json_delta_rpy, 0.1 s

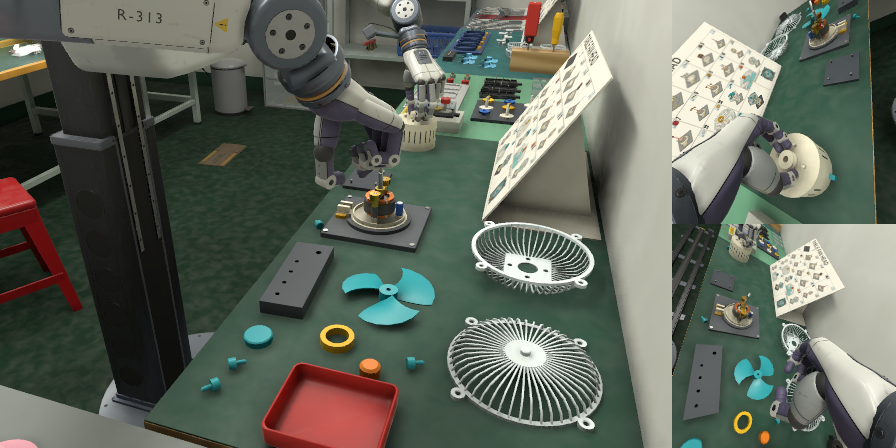R 459 -259 192, 0 0 -100, 50 86 0, 11, tips 18 28 107, 18 66 108, 6 43 74, -10 40 66, -21 39 60. L 410 408 78, 0 0 -100, -64 77 0, 31, tips 15 -24 124, 23 -69 125, 6 -71 125, -10 -40 66, -22 -39 60. Base. Camera 628 -820 459, -28 83 -48, 95 32 0

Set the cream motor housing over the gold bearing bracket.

{"left": {"grip": 0.26, "index": {"index_x": 0.0, "index_y": 1.3, "index_z": 0.0}, "middle": {"middle_x": 0.0, "middle_y": 1.0, "middle_z": 0.0}}}
